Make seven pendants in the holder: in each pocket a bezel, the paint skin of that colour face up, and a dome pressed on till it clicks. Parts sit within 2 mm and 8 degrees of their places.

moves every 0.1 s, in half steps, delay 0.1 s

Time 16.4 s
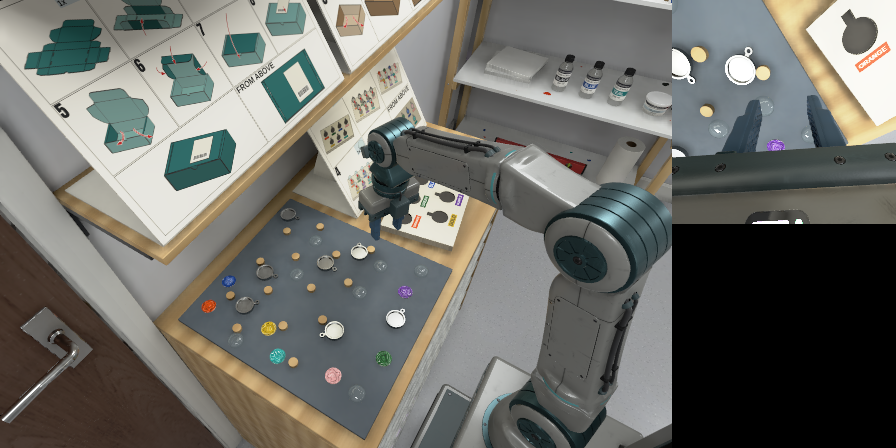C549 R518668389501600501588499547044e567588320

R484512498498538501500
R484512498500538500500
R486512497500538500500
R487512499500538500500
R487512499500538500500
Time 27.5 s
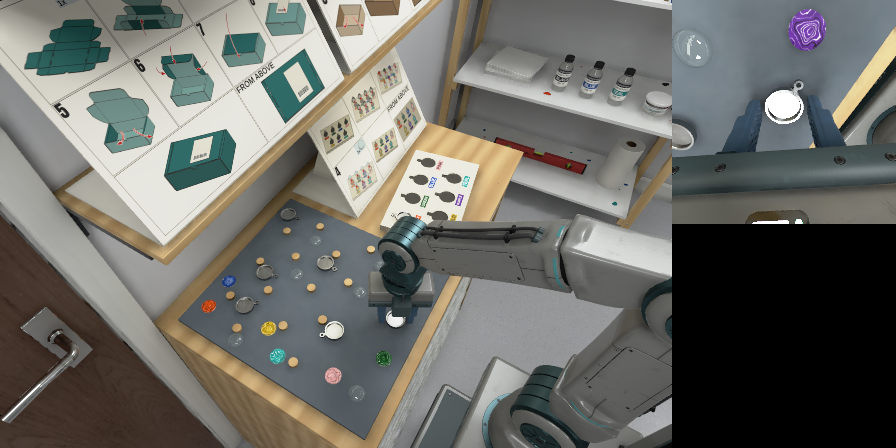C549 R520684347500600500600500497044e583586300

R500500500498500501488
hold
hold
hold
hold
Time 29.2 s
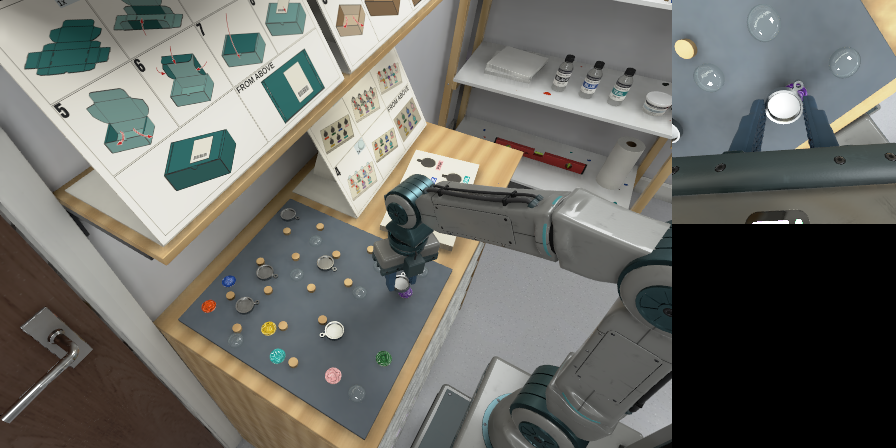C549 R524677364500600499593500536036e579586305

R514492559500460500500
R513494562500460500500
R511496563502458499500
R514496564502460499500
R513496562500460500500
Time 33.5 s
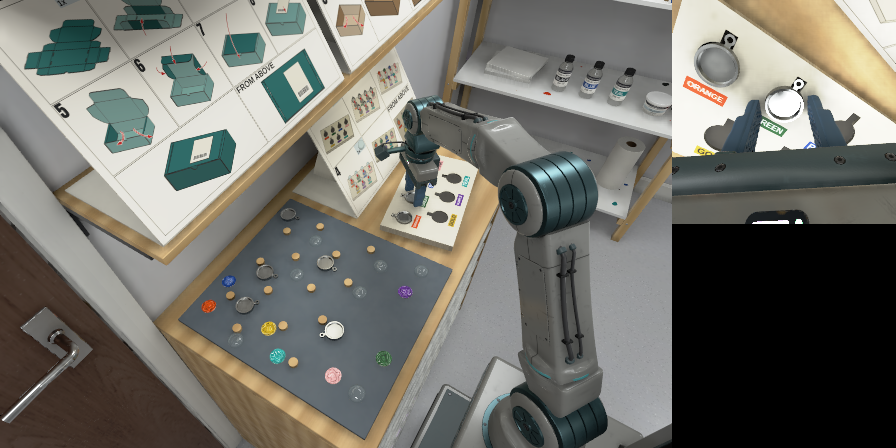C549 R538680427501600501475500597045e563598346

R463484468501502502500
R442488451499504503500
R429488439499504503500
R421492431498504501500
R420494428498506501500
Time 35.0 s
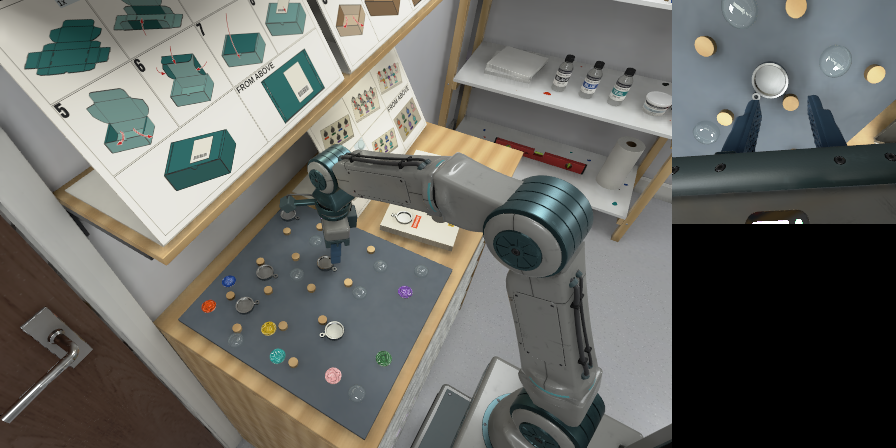C549 R489679384497600499485500599045e553594329

R488502488
R493502494
hold
hold
hold
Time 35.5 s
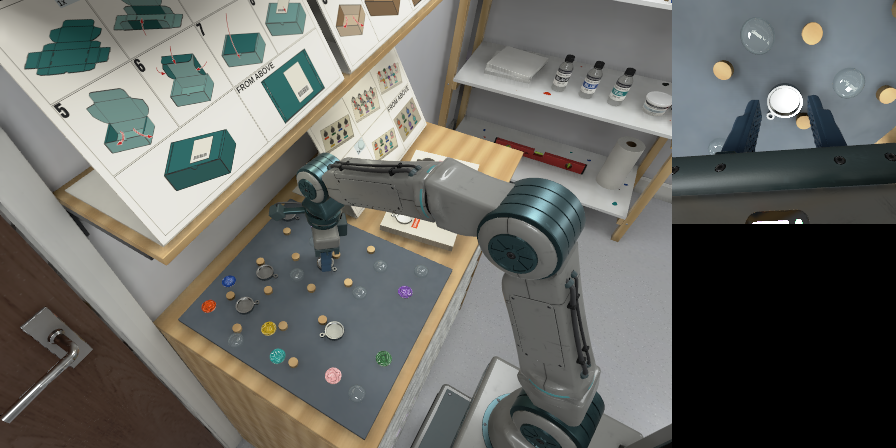C549 R485680381496600499485500599045e551594329

R501510502501502502500
R501520502
R500522500
R500514500
R500506500
hold
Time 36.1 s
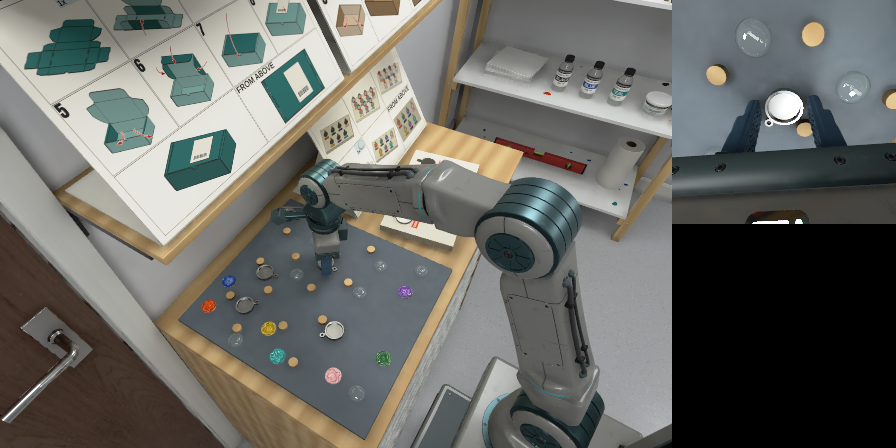C549 R485684381496600500486500599045e551595329

hold
R500500500500500500487
hold
hold
hold
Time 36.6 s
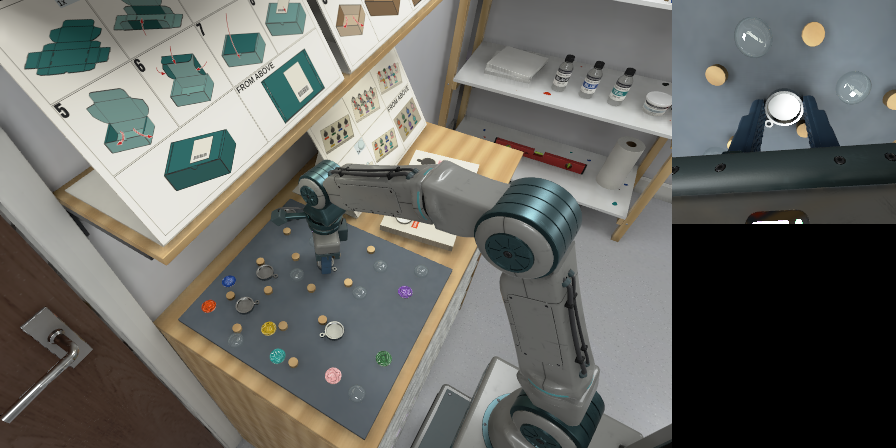C549 R485684381496600500486500599036e551595329

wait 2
R500484500
R501472502500502500500
R505474507500508500500
R513488514500518500490
R519494520497528499500
R525492524497534499500
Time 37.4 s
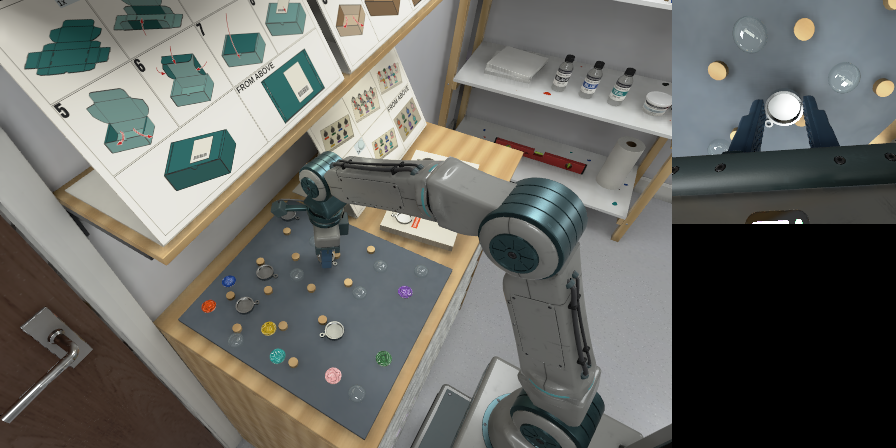C549 R486679383496600500494500600036e552594329

R527492528499536498500
R528492531499538498500
R528492531499540498500
R528494531499540498500
R529494527499540498500
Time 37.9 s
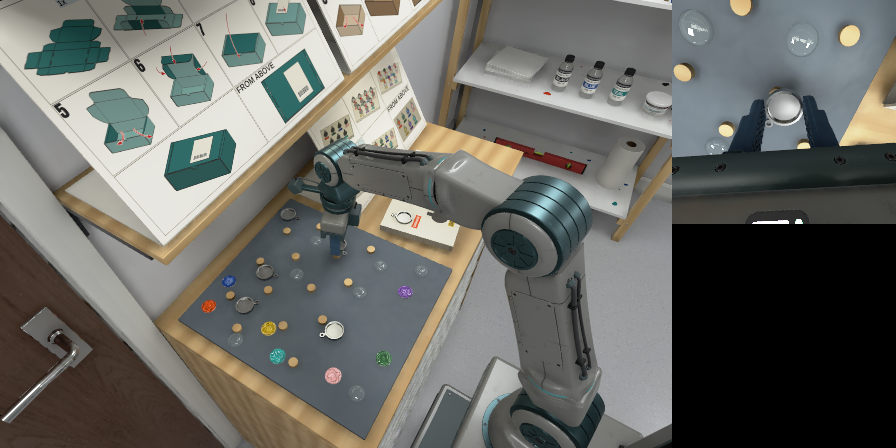C549 R493677390497600500528501596036e553594329

R530494529499540498500
R528494530499540498500
R528496530499538498500
R528496530499538498500
R530496529499540498500
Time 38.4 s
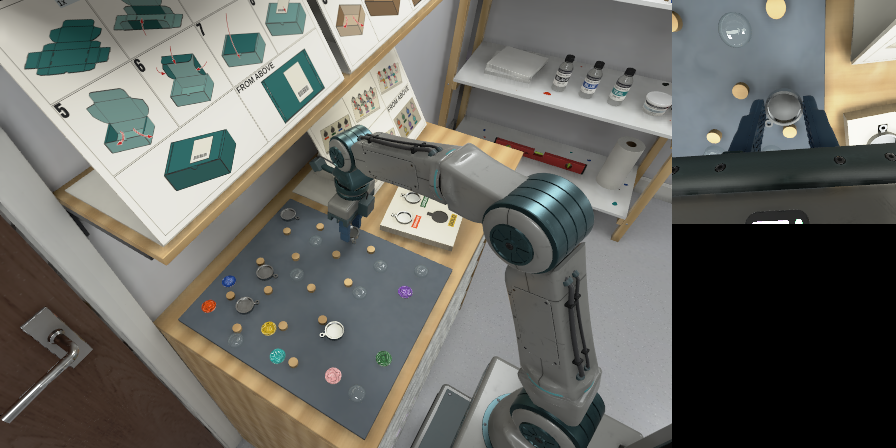C549 R500676397498600500557501582036e553594331

R528496530500540500500
R528496530500540500500
R528496530499538498500
R528496530499538498500
R528496530501540497500
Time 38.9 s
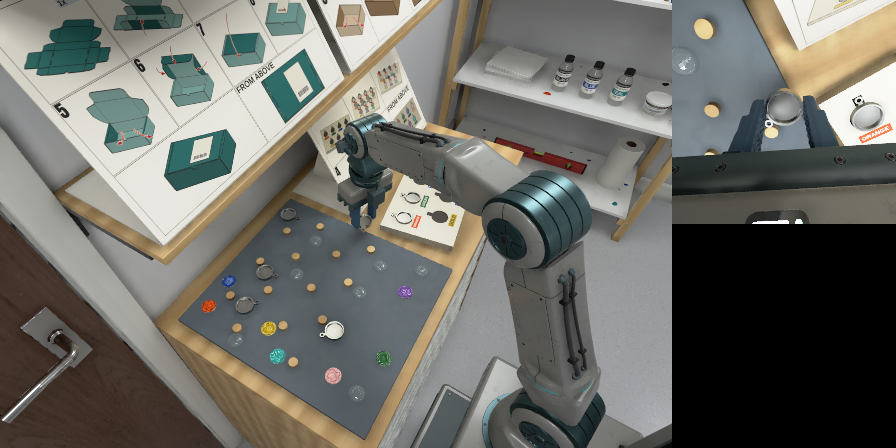C549 R507675404499600500582501558036e554595333

R530496529502540499500
R528498530500538500500
R528498530499538498500
R528498530499540498500
R530498529502540499500
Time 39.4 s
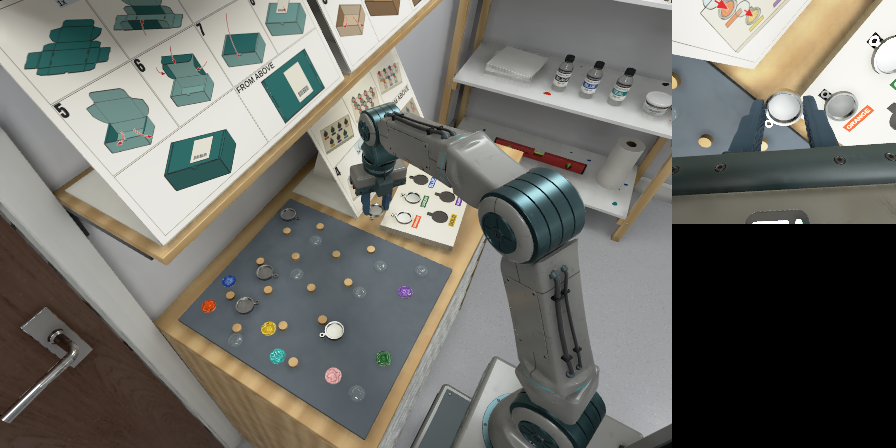C549 R515674412500600500596500526036e553596335

R530500531502540499500
R528500530500540500500
R526500530499540498500
R530498529501538497500
R530500529502538499500
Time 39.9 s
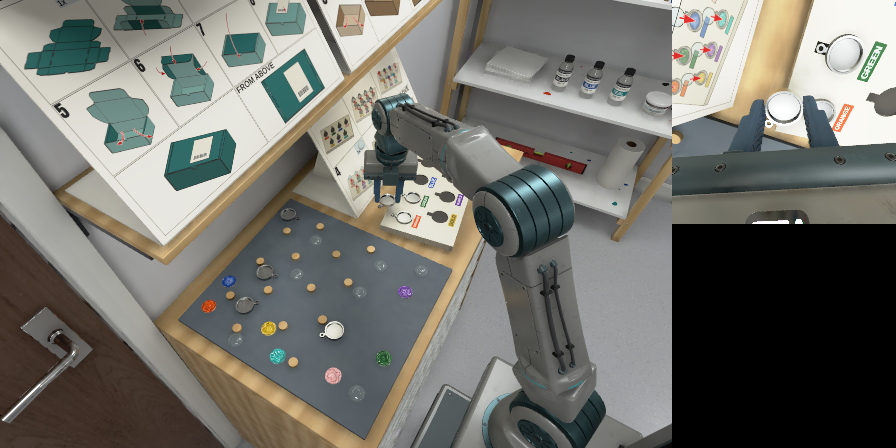C549 R522674419501600501600499490036e552598339

R528500530502540499500
R528502530500540500500
R528502530500538500500
R530502529502538499500
R528500530502540499500
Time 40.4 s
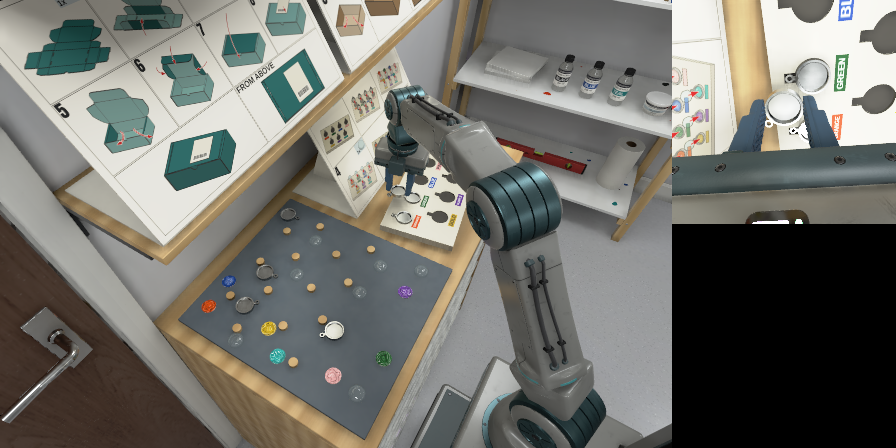C549 R529674427502600501590499457036e551600343

R528500530502540499500
R530504529502540499500
R528504530502540499500
R528502530502538499500
R528504530502538499500
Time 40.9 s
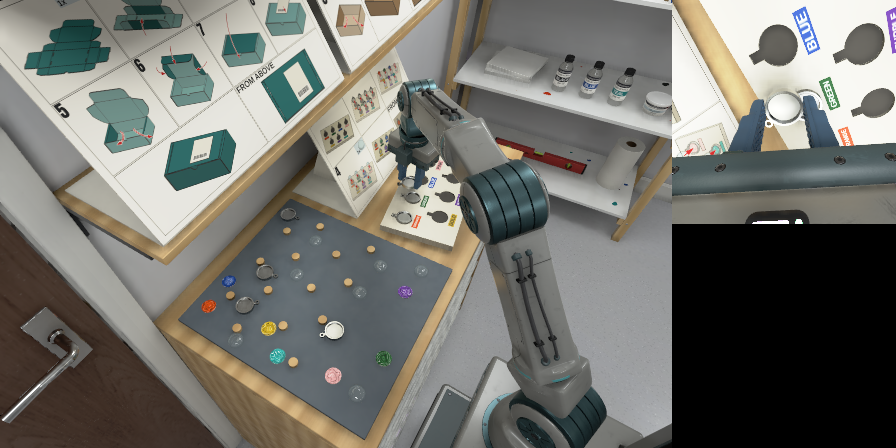C549 R537675434503600502569499428036e550603348

R530504529502538499500
R526504526502536499500
R523502523500530500500
R515502515500522500500
R512502512502516499500
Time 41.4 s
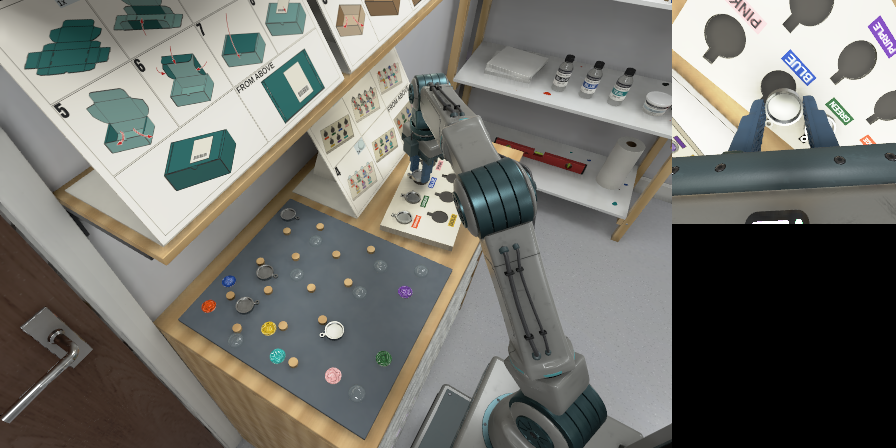C549 R543676441504600502543500410036e549607353

R508500508502510499500
R504500505500506500500
hold
hold
hold
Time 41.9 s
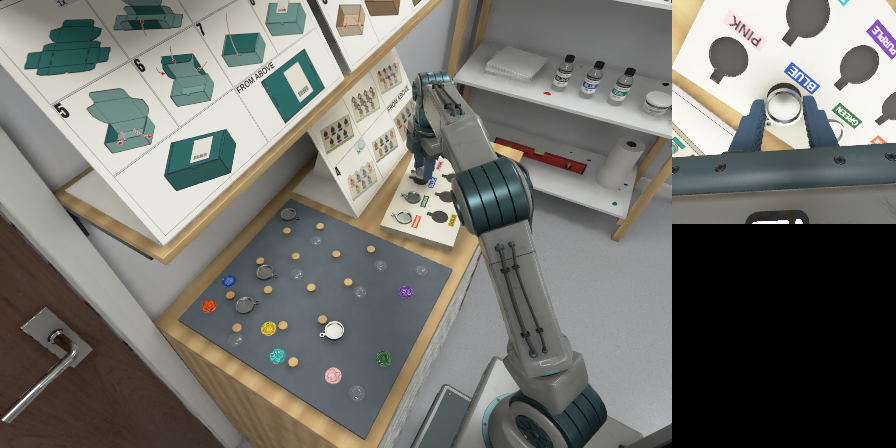C549 R545676443504600502535500406036e549608355

R497512499
R496524500500502500500
R497524499
R500516500
R500508500
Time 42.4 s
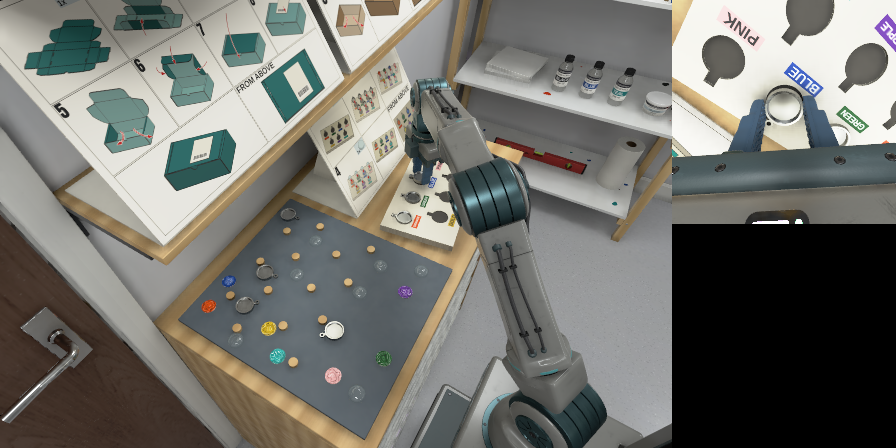C549 R545680443504600501534500406036e548609355

R500506500
hold
hold
hold
R500500500502500499510
R500500500500500500508
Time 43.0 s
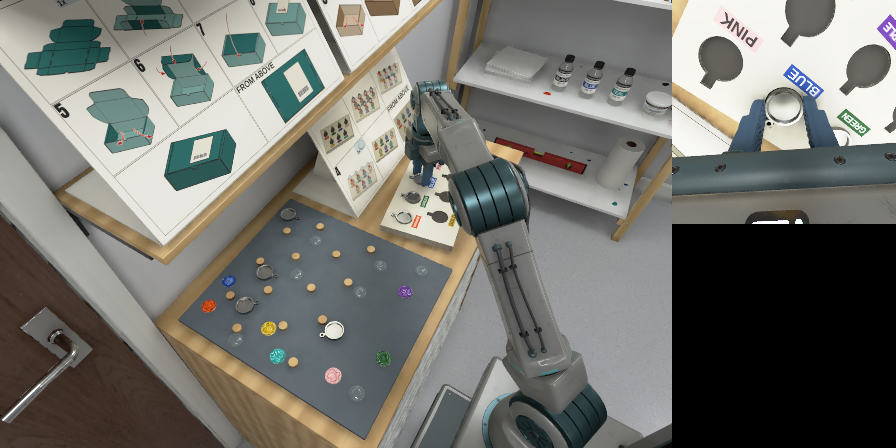C549 R545681443504600501534500406036e548609356

R500500500500500500500
hold
R500492500
R500478500
R497474493500496500500
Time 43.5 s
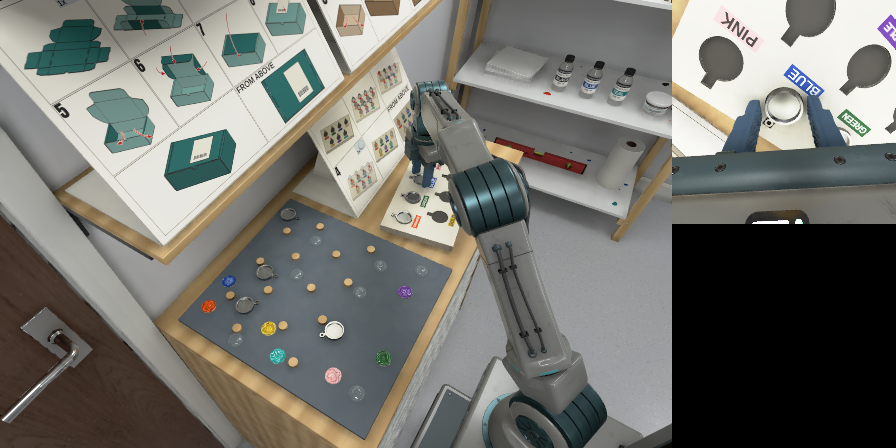C549 R545681443504600502534500406044e548609355

R490482481500488500500
R482492467497478499500
R474494454497468499500
R473494446498464501500
R471494443498462501500
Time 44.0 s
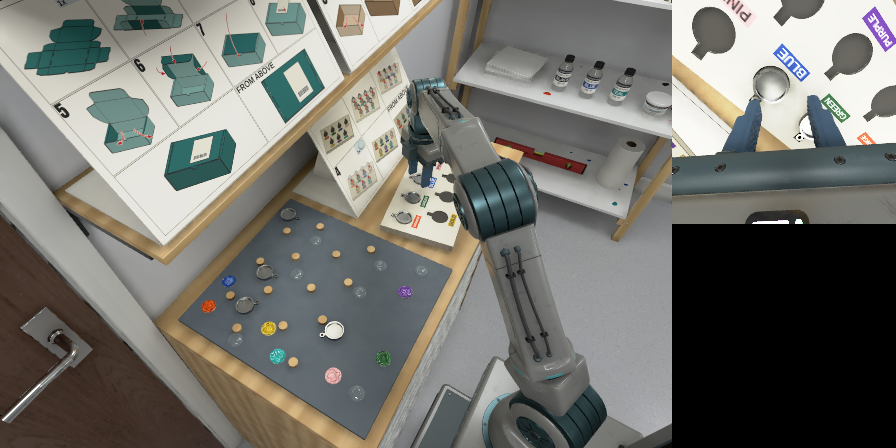C549 R541677436504600502550499414044e549603347

R470496443498462501500
R470496443497460499500
R471496441497460499500
R469496442498462501500
R470496443498462501500
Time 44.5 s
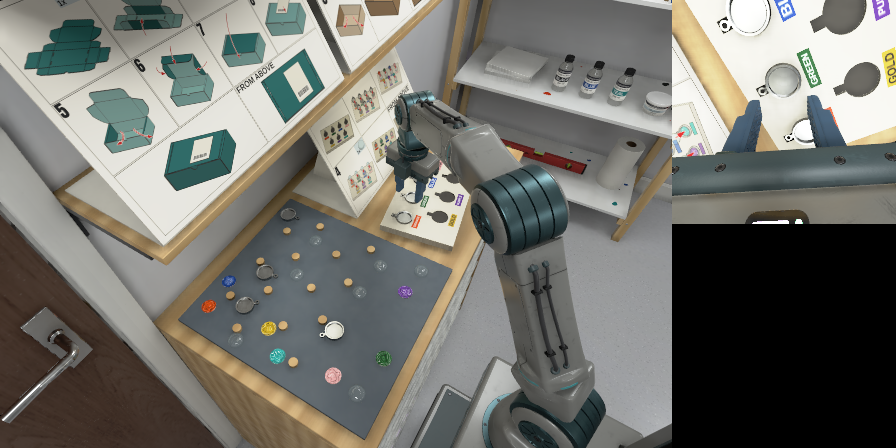C549 R534676422504600501575498433044e552598339

R470496443498462501500
R470498443498462501500
R469498442498460501500
R471498441498460501500
R471500441497462499500
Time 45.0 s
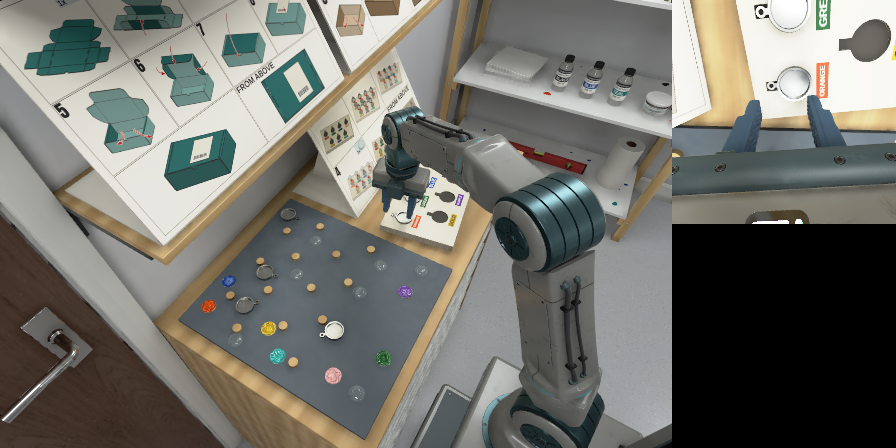C549 R526675408502600501593498463044e556593329

R470500443497462499500
R470500443498462501500
R470500443498462501500
R471502441498462501500
R469502442498460501500
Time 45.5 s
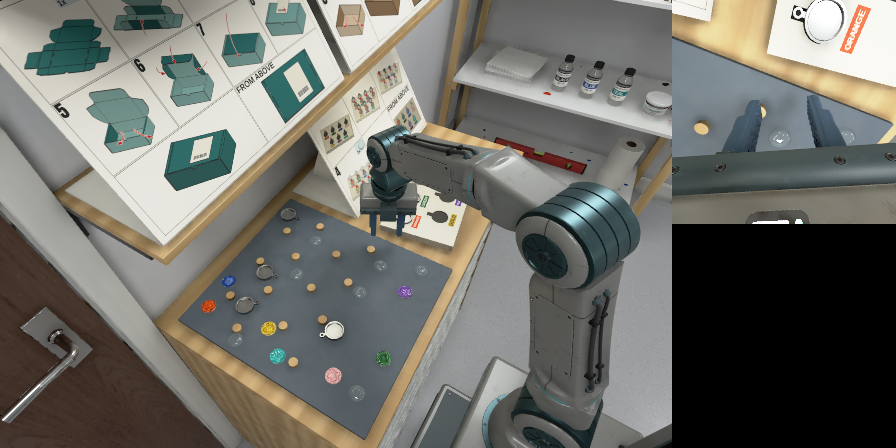C549 R517675392502600501600498500044e561590321

R471500443498460501500
R471502443500462500500
R470504443500462500500
R469504442498462501500
R469504442498460501500
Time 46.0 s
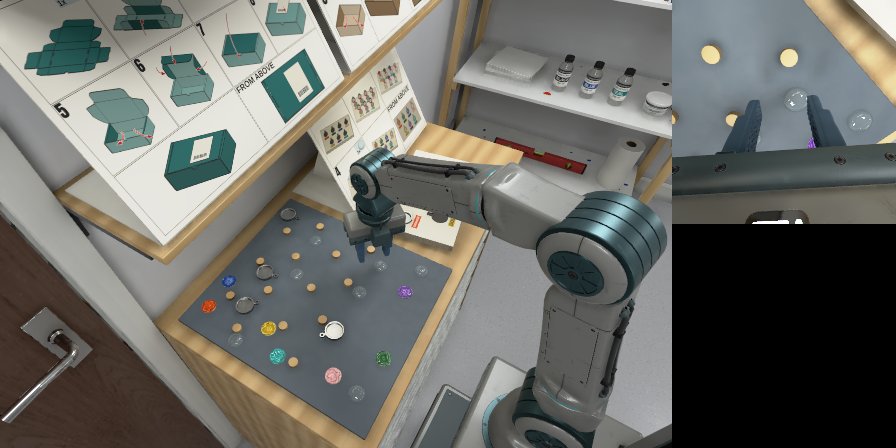C549 R509676377502600501594498534044e564588315

R470504443498460501500
R471504443498462501500
R471506443498462501500
R469504442498462501500
R469504442499460503500
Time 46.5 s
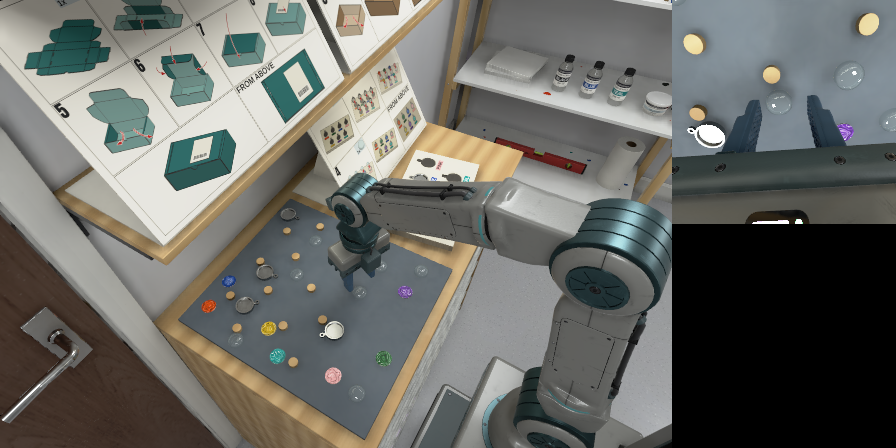C549 R502677364501600500579499561044e566588313

R470508443499462503500
R471508443500462500500
R472508444500464500500
R475506450498466501500
R478504459498472501500
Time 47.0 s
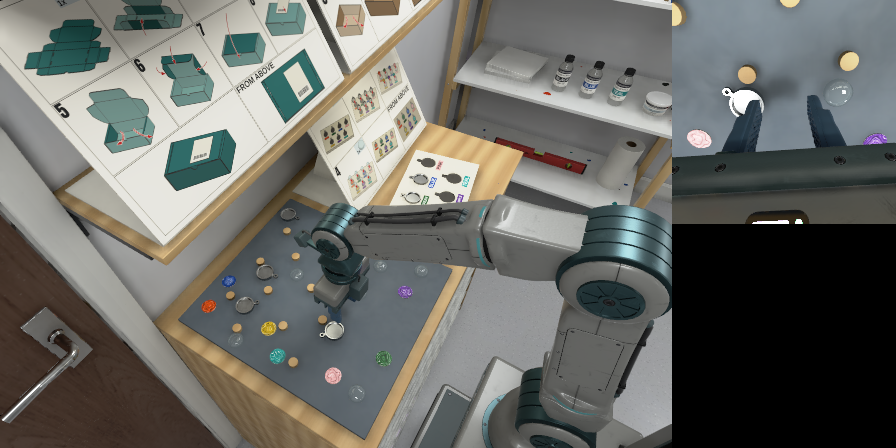C549 R494679349501600500554499584044e565587310

R482504468500478500500
R488504477500484500500
R495502487
R498502494498496501500
R499500498
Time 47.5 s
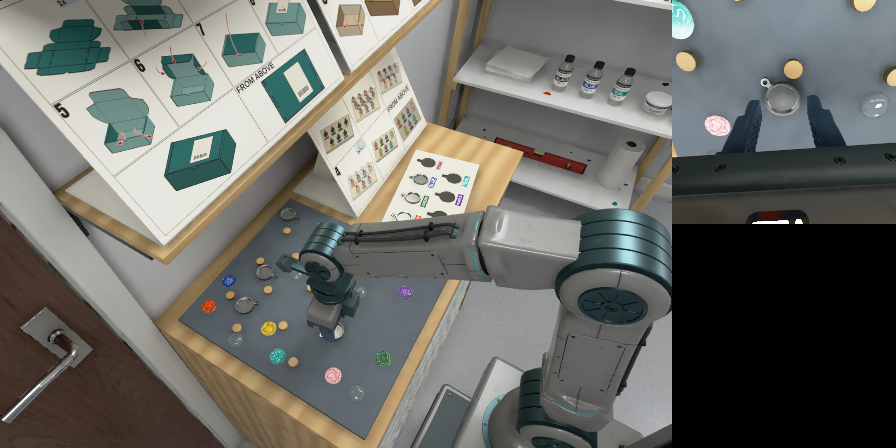C549 R490680342500600500538500593044e564588310

hold
hold
R500510500503500501500
R500520500
R500522500
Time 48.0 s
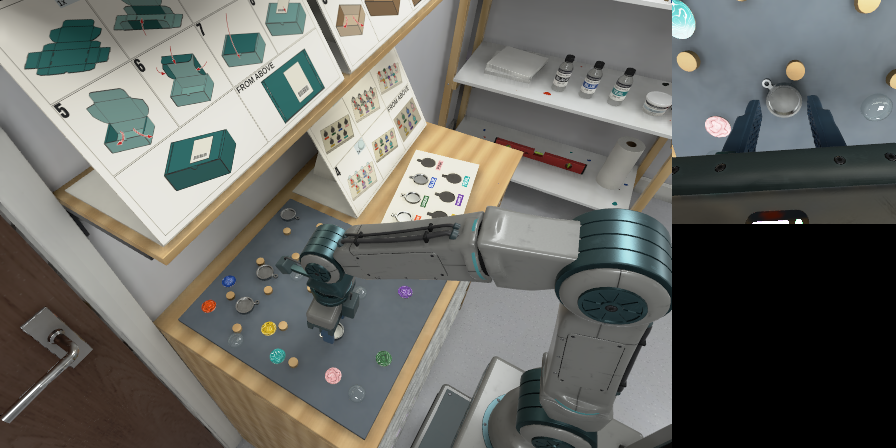C549 R490681341500600500537500593044e564588310

R499514503
hold
R500502500
R500500500500500500488
hold
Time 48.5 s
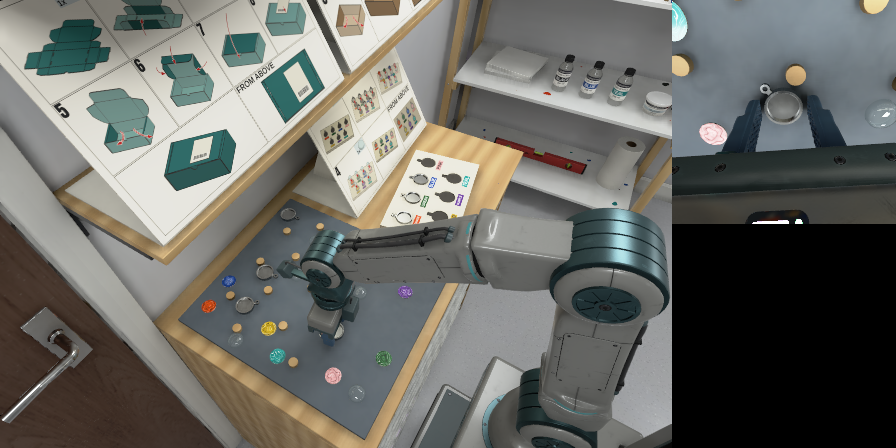C549 R490684341500600501537500593044e563588310

R500500500
hold
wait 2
R500484500
R502472504
R511472521500504500500
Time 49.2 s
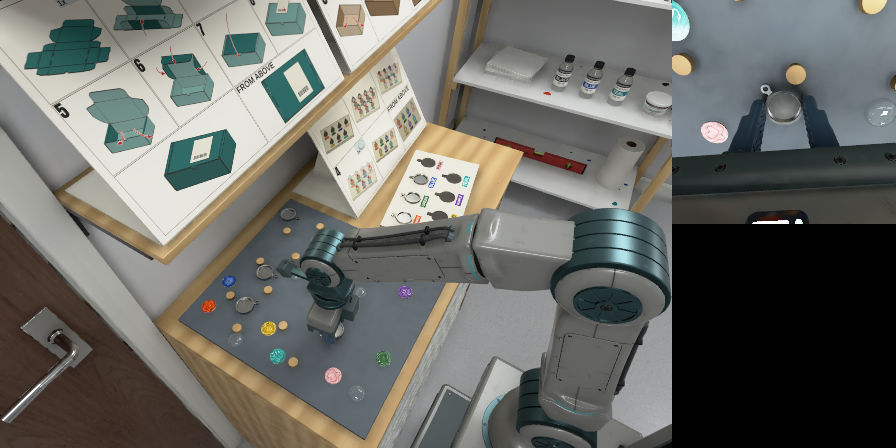C549 R490682341500600501537500593036e563588310

R523482545500508500490
R536488570500512500500
R543488586500514500500
R549488595500518500500
R550490598500518500500
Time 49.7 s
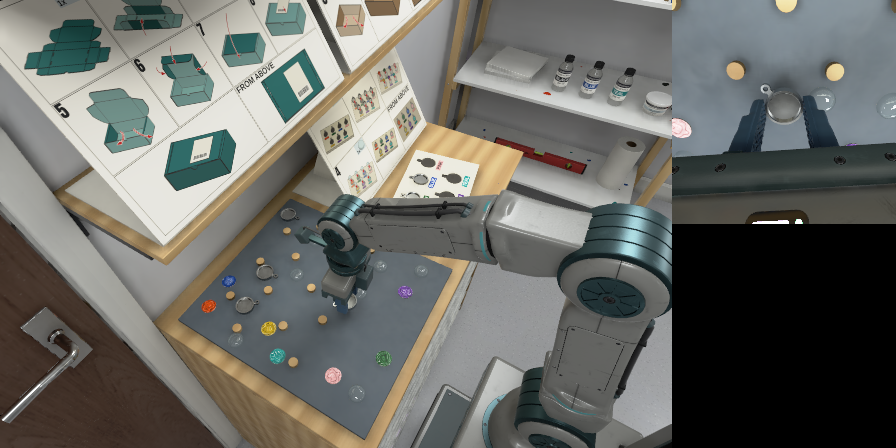C549 R498678356500600500545500589036e566587311

R550492598500518500500
R551494600502516499500
R551494600502516499500
R551496600500518500500
R550496598500518500500
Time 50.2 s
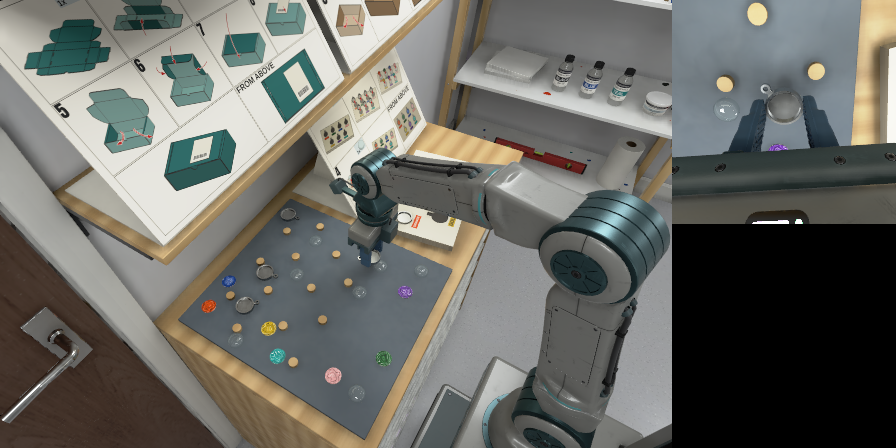C549 R511676382500600500558500581036e565588317

R550498598502518499500
R550498598502518499500
R551498600500518500500
R551498600500516500500
R551500600501516502500
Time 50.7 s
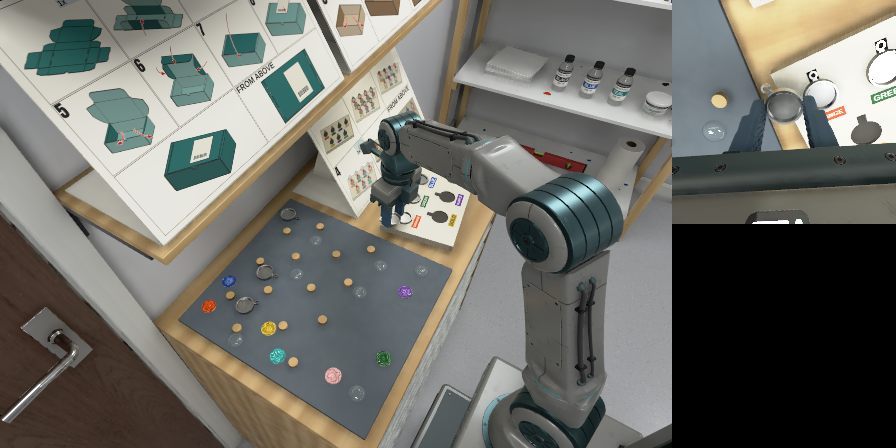C549 R526675409500600500571500570036e558593332

R550502598502516499500
R550502598502518499500
R550502598500518500500
R550502598501518502500
R551504600501516502500
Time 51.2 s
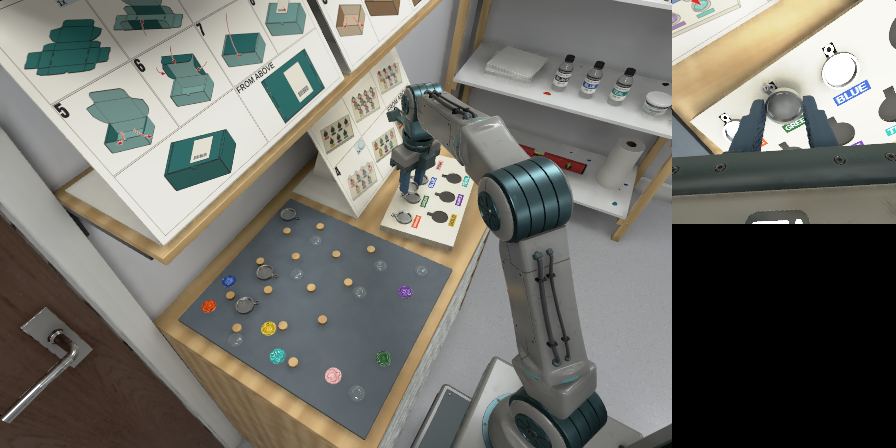C549 R538675432500600500580500559036e556600346

R549504596502516499500
R545504587502516499500
R538504575502514499500
R530502557500510500500
R522502541500506500500
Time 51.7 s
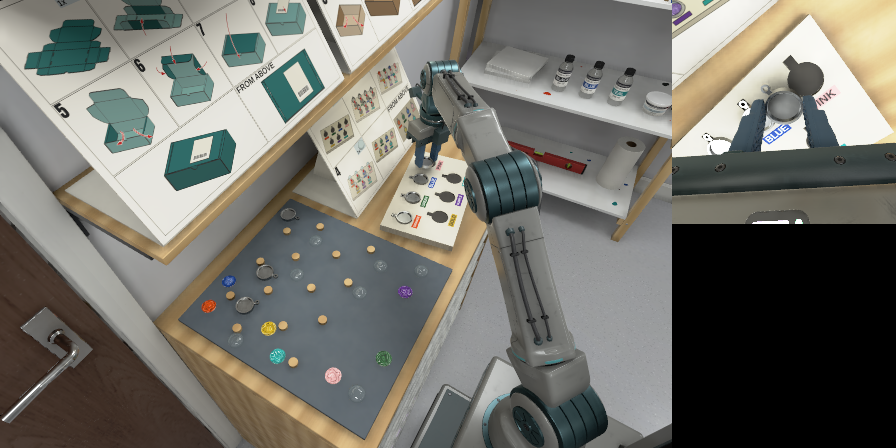C549 R549676454500600500588500548036e557613365

R512500523500504500500
R505500513
R502500506
R502500504
hold
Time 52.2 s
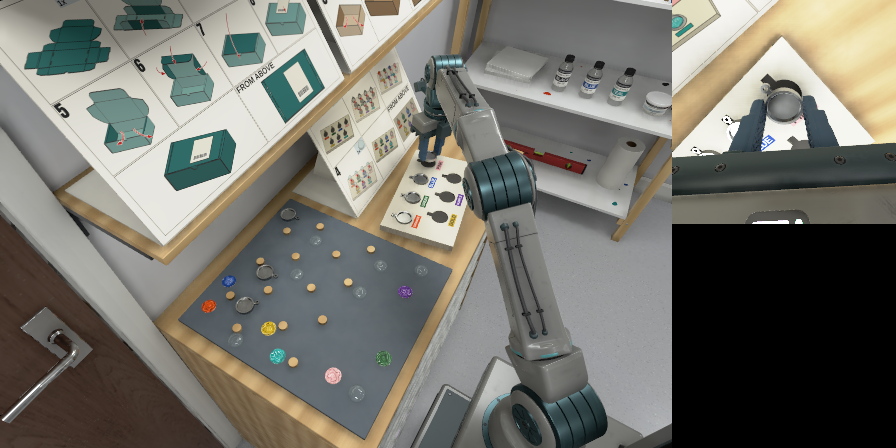C549 R552676459500600500589500546036e558619371

R500500500
hold
hold
R500514500501502502500
R500524500
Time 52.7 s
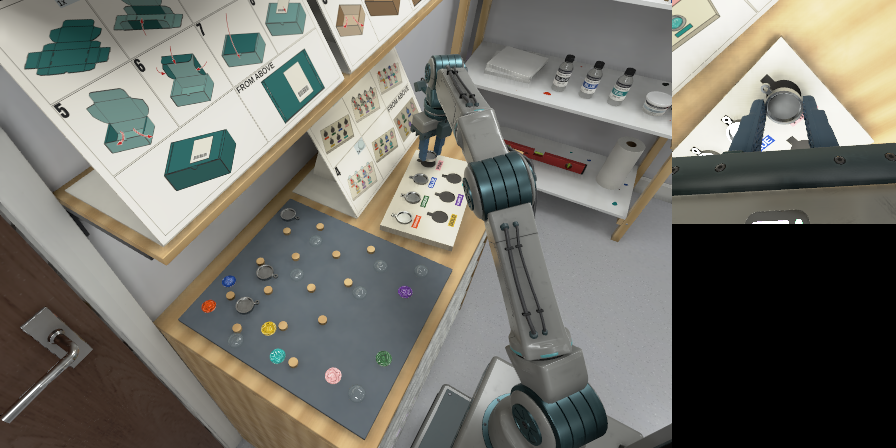C549 R552676459500600500589500546036e559619371

R499524498501500502500
R498516501
R500510500
R500506500
hold
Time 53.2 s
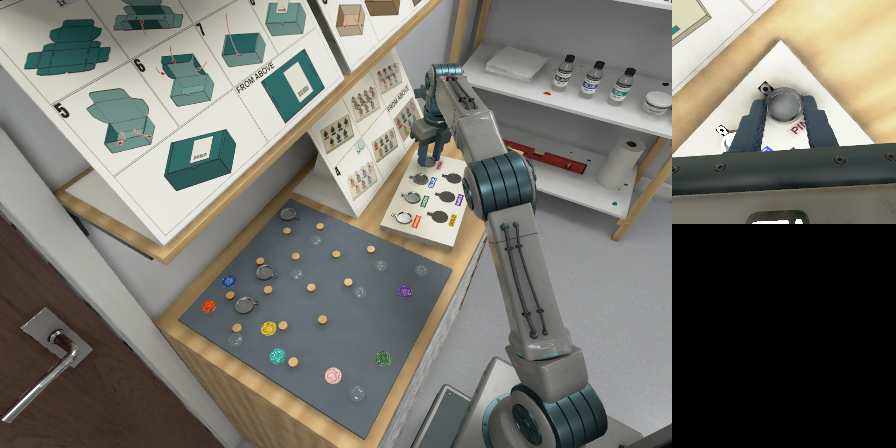C549 R552681459499600501589501545036e558619371

hold
hold
R500500500500500500510
R500500500500500500508
hold
hold
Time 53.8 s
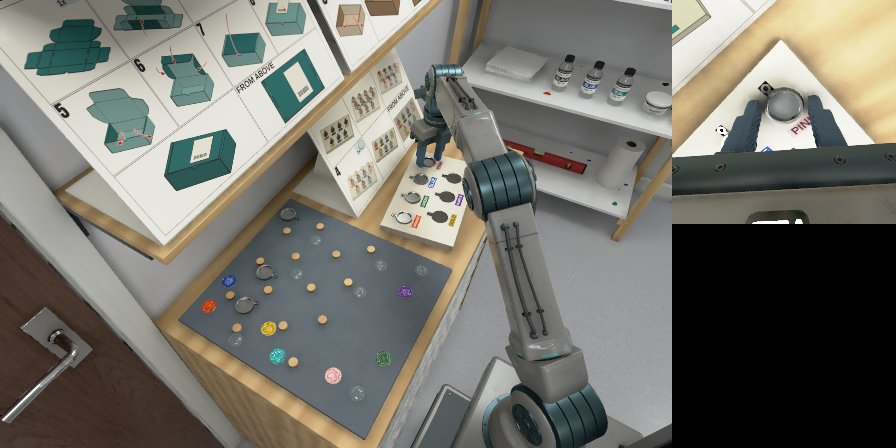C549 R552681459499600501589501545044e558619371

R500498500
R500486500
R498474496
R485476480502494499500
R468486461502488499500
R447492442500482500500
